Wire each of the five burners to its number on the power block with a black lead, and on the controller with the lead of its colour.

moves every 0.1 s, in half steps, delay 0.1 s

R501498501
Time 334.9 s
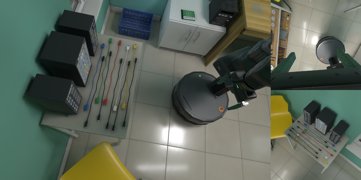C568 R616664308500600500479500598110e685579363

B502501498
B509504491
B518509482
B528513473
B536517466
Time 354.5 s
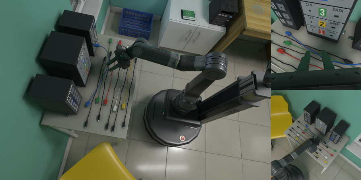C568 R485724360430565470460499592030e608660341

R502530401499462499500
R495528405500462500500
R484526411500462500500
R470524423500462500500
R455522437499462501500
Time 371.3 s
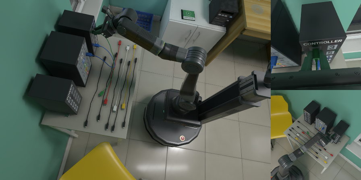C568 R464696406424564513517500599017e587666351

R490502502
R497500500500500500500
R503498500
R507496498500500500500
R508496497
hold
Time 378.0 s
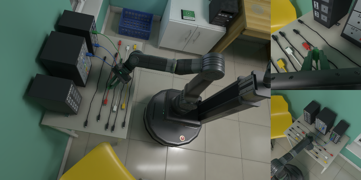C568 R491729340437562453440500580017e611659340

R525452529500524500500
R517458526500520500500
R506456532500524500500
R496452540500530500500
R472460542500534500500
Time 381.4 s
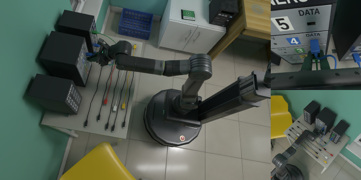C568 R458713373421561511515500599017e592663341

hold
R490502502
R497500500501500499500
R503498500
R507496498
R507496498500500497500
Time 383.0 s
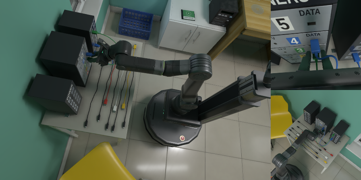C568 R459713373422562512515500599026e592663341

R525492496
R548484492500500500504
R569480490500502500500
R582480488500508500500
R587486488500518500500
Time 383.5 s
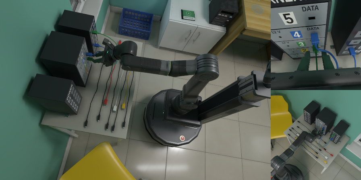C568 R470710372422562513516500599030e606660339

R587494488500528500500
R585498491499534499500
R582500494499536499500
R574506503500536500500
R563510514500536500500
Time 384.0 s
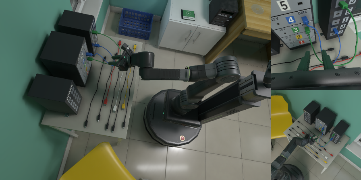C568 R493709369429562534543500590030e625659338

R551516528499536499500
R543520539499536499500
R532526554500536497500
R524530566500536497500
R517534573499536499500
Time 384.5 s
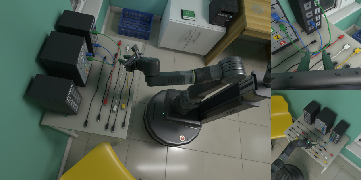C568 R505714380445563555571500571030e624659338

R514534576500536500500
R513534577500536500500
R512534576500536500500
R514534576500536500500
R513534574500534500500
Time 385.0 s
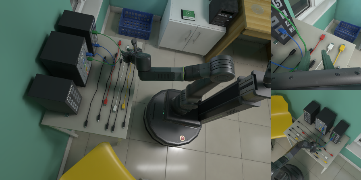C568 R508724400467563570590500543030e611659339

R509534570500534500500
R501532566500536500500
R491532560500536500500
R481532553500536500500
R465530541500534500500
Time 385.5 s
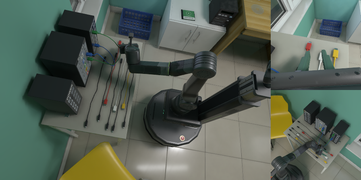C568 R508733419491564576599500511030e591664346

R456526530500530500500
R461520519500522500500
R474512511500516500500
R487504505
hold
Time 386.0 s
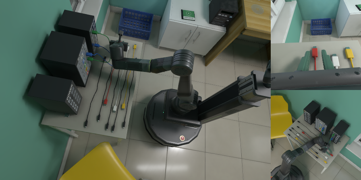C568 R499739425509564576599500488030e574671350

hold
R501498499
R501500501
R503508511
R504518520500498500500
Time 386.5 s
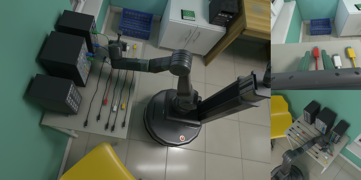C568 R499740426509564576599500489030e574672351

R502524518
R502526510
R502520504
R501510501
R503504500
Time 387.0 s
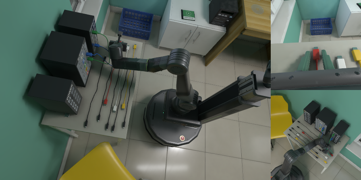C568 R499746429508564576599500489030e572673352

hold
R501498499
R501496499500500500470
hold
hold
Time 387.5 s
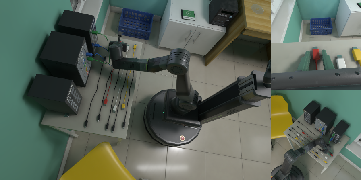C568 R499746429508564576599500489028e572673352

hold
hold
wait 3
R501476499500492500500
R504456498500484500500
R518454495500476500500
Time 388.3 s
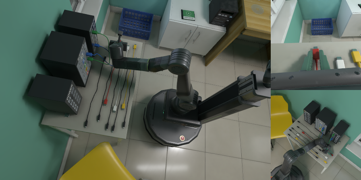C568 R499741429504564577600500495017e576671351

R528468490500470500500
R536478487500464500500
R538484483500462500500
R529486483500464500500
R513484482500464500500
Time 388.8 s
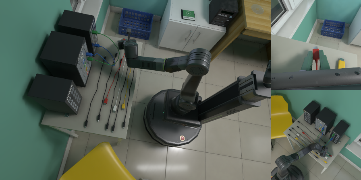C568 R508735426479564574596500527017e596663347

R498482482500462500500
R485480481499464501500
R477480484499468501500
R473482486500474500500
R470482486500476500500
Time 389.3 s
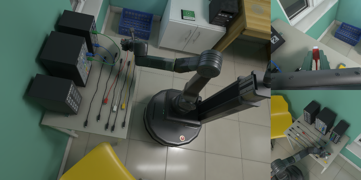C568 R503730421457564564583500556017e604661345

R464482486500476500500
R458476486500470500500
R454470488500466500500
R454464491500464500500
R454460493500462500500
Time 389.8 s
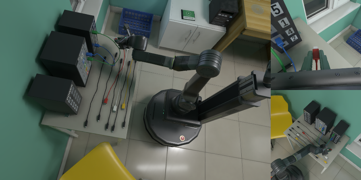C568 R492724418441564549564500577017e603661345

R456460498500462500500
R458466502500462500500
R455476499500460500500
R453486498501462501500
R453494495500464500500
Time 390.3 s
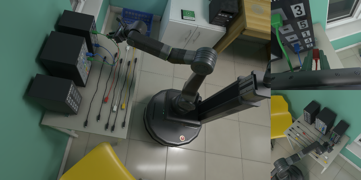C568 R479716418427564525533500595017e596663350

R459496489500466500500
R468496476501476501500
R479498461501488501500
R487498452
R490498455
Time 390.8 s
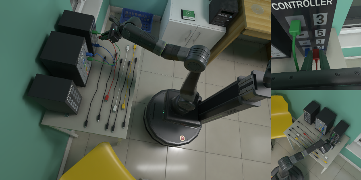C568 R470716411424564512515500599017e592664352

R487498467
R482498478
R488498489
hold
hold
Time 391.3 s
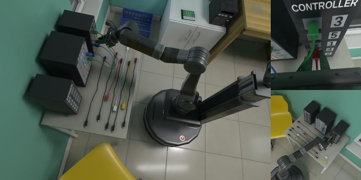C568 R467716406424564512515500599017e591665351

hold
hold
hold
hold
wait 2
R494498500
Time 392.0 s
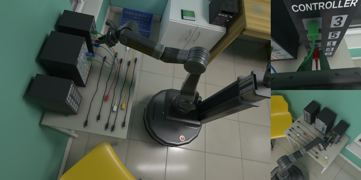C568 R467716406424564512515500599017e591665351

R485500502
R482502502499500501500
R482506502499500504500
R479506502
R475506504
